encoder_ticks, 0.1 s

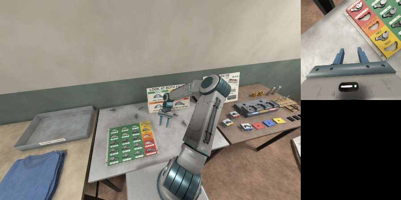R joints 49 56 43 106 -27 64 44, 438 -85 78, -45 27 -85, 56 82 -4, 42. Torso joints 570. Base. Camera 4 130 787, 71 -18 -68, -24 -97 0
2601,2684,2538,3250,1740,2778,2547,42,570,0,0,2048

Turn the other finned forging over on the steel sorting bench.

2621,2710,2526,3179,1699,2863,2453,42,571,0,0,2048
